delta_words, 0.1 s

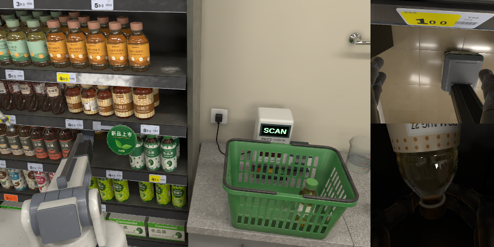R -473 728 1351, -8 -15 99, -100 0 -8, 29, tips 0 -23 145, 12 23 146, -12 24 147. L -816 676 1092, 0 100 0, 99 0 -15, 126, tips 0 75 145, 12 -74 147, -12 -74 147. Camera 915, 0 52 86, 100 1 0

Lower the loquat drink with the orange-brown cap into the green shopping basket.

R up 1 tipaway 0 close 15t500513495i500490497m500487497 L right 0 tipaway 0
